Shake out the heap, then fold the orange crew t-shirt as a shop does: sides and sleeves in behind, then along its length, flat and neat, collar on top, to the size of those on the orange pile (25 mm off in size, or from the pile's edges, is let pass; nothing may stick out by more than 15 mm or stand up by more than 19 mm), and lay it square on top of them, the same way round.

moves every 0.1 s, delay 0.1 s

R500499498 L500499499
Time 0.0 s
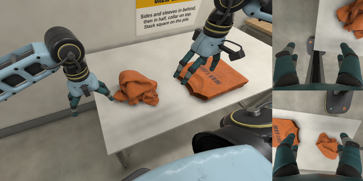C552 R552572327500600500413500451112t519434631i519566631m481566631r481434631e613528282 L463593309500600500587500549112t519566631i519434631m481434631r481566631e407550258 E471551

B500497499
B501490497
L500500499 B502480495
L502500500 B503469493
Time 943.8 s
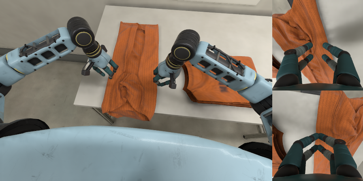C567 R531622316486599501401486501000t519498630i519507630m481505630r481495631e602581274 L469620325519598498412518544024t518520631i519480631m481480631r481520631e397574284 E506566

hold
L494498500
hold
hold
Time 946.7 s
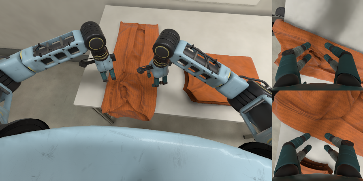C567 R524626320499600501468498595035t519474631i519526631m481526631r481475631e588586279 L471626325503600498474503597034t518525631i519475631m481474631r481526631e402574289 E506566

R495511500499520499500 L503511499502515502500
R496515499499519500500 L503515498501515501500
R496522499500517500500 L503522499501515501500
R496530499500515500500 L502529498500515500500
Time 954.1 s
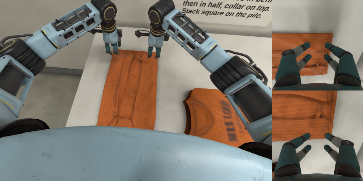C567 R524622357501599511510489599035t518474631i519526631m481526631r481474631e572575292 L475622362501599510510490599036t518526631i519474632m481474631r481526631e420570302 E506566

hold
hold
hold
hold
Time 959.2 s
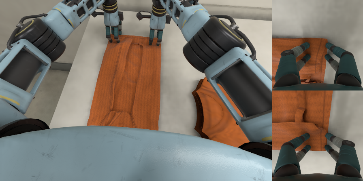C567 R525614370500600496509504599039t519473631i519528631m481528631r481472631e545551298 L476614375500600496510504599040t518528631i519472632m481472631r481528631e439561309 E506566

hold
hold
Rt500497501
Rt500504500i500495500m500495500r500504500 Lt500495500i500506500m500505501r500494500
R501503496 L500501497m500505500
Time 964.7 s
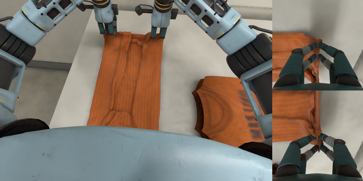C567 R524596356502599514509486599001t519492629i519509631m481514630r481498630e576561296 L474596361501599513509486599000t519509632i519493632m481491631r481507632e418561304 E506566

R498489480508500499500 L498490480508500500500
R498488474510500499500 L497489473510500499500
R498490469511500499500e521505492 L497491469511500499500
R498493468511501499500e521503492 L497494468512500499500
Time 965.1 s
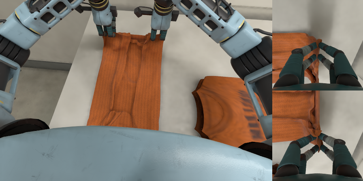C567 R524593351502598521509479597001t519492629i519509631m481514630r481498630e580562295 L474593356502598521509479597000t519509632i519493632m481491631r481507632e413562302 E506566

R498497467511501499500e521500492 L497497467512500499500
R498499467511500499500e519496493 L497499467511500499500
R498500471509500499500e516497494 L498500471509500499500
R498500476507500499500e510499496 L498500476507500499500
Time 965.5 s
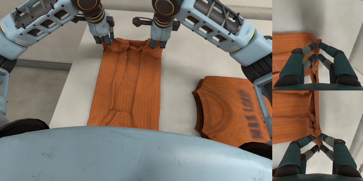C567 R523591342503594534509465593001t519492629i519509631m481514630r481498630e588563293 L473592346503594535509465593000t519509632i519493632m481491631r481507632e405563296 E506566

R499500485504500500500e505500498 L499500485
R500500493502500500500
hold
hold
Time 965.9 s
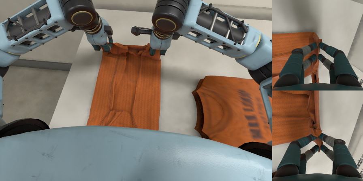C567 R522591336504591541509459591001t519492629i519509631m481514630r481498630e591562292 L472591341504591541508459591000t519509632i519493632m481491631r481507632e402563294 E506566

hold
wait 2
R500498499 L500498499
R500494499e499495500 L500494499e500492500
R500486499e500487500 L500486499e499484500
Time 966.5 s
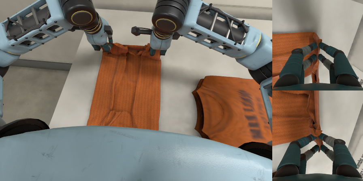C567 R522591336504591541509459591001t519492629i519509631m481514630r481498630e591562292 L472591341504591540508459591000t519509632i519493632m481491631r481507632e402563293 E506566

R500477498e500479500 L501477499e500477500
R501470498e500473501 L501469498e501472501
R501468498e499471501 L501468499e501472501
R501468499e499471501 L500469499e501472501
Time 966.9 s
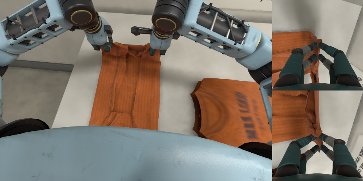C567 R522591336504591541509459591001t519492629i519509631m481514630r481498630e590562292 L472591341504591540508459591000t519509632i519493632m481491631r481507632e402563294 E506566

R500471499e499473500 L500472499e501473500
R500472499e500472500 L500472499e500472500
R500471499e500472500 L500471499e500472500
R501471499e500472500 L501471499e500472500
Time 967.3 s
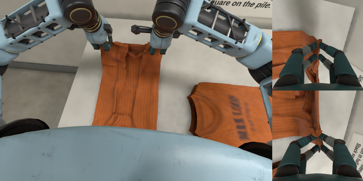C567 R522590336504591541509459591001t519492629i519509631m481514630r481498630e590562292 L472590341504591540508459591000t519509632i519493632m481491631r481507632e402563294 E506566

R501472499e500472500 L501472499e500472500
R501476499e501474499 L501476499e500474499
R501483499e501479499 L500483499e499480499
hold
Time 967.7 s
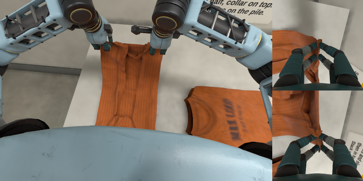C567 R522590336504591541509459591001t519492629i519509631m481514630r481498630e590562292 L472590341504591540508459591000t519509632i519493632m481491631r481507632e402563294 E506566

R500497499
hold
hold
hold
hold
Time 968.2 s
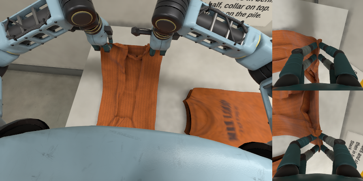C567 R522592336504591541509459591001t519492629i519509631m481514630r481498630e591562291 L472592341504591540508460591000t519509632i519493632m481491631r481507632e401563293 E506566

B495500500
B485500500
B473500500
B461500501
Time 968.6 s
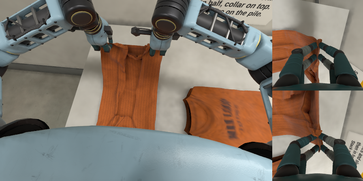C567 R522592335504592540509460591001t519492629i519509631m481514630r481498630e590562291 L472592340504592540508460591000t519509632i519493632m481491631r481507632e401563293 E506566

B451501501
L500498496501500500500 B443501501
B437501500
B434500501
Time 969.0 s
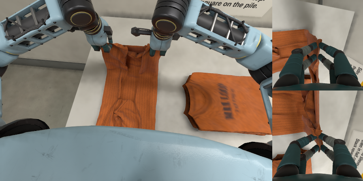C567 R522591335504591541509459591001t519492629i519509631m481514630r481498630e591562294 L472591340504591541508459591000t519509632i519493632m481491631r481507632e402563296 E506566

B433500501
B434500501
B438501501
B444501501
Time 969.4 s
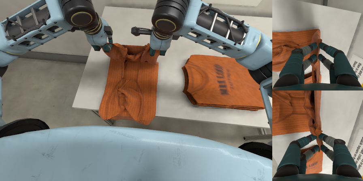C567 R522591336504591541509459591001t519492629i519509631m481514630r481498630e591562295 L472591341504591541508459591000t519509632i519493632m481491631r481507632e402563297 E506566

B453501500
B463500500
B475500500
B488500501
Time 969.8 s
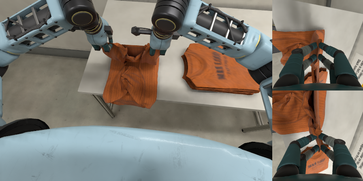C566 R522591337504591541509459591001t519492629i519509631m481514630r481498630e591562294 L472591341504591541508459591000t519509632i519493632m481491631r481507632e402563296 E506566

hold
hold
hold
hold
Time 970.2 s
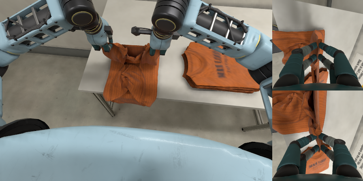C567 R522592336504591540509460591001t519492629i519509631m481514630r481498630e590562291 L472592341504591540508459591000t519509632i519493632m481491631r481507632e401563293 E506566

hold
hold
hold
hold
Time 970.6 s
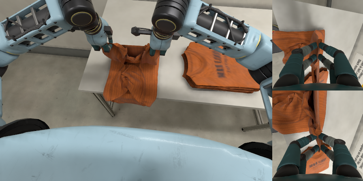C567 R522591336504591541509459591001t519492629i519509631m481514630r481498630e591562292 L472591341504591541508459591000t519509632i519493632m481491631r481507632e401563294 E506566

hold
hold
R501502499502500500500 L501502499502500500500
R501506500505500500500 L501506500505500500500
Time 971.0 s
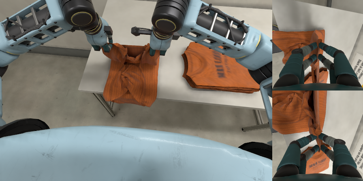C567 R522591336504591541509459591001t519492629i519509631m481514630r481498630e591562291 L472591340504591541508459591000t519509632i519493632m481491631r481507632e401563293 E506566

R501511501508500499500 L501511502508500499500
R501515502511500499500 L501515503511500499500
R501517502513500498500 L501518503513501498500
R501519503514500499500 L501518503514501499500
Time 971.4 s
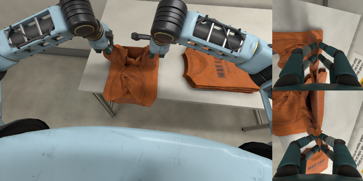C567 R522595337504587549509451587001t519492629i519509631m481514630r481498630e592563290 L472595342504587549508451587000t519509632i519493632m481491631r481507632e400564291 E506566

R502519503514500499500 L501519504514501499500
R502519503513500499500 L502518504513500499500
R502515502512500499500 L502516503512500498500
R501512501509500499500 L501512502509500498500
